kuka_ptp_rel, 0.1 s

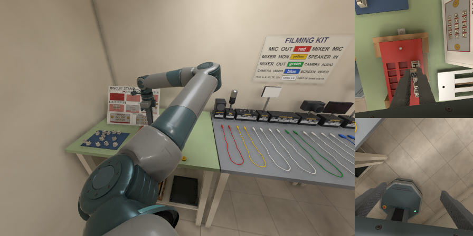R joints 117 29 -91 107 -63 95 -101, 514 -96 257, 0 0 -100, 0 -100 0, 128. L joints 110 22 90 104 73 78 19, 273 720 107, -1 0 -100, 59 81 -1, 15. Torso joints 618. Base. Head 60 31. Camera 101 79 527, 43 74 -51, 86 -50 0

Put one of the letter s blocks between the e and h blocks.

L: PTP_REL {A1 -0.18, A2 -0.22, A3 0.18, A4 0.19, A5 0.27, A6 -0.27, A7 -0.14}
L: GRIP(0.0)
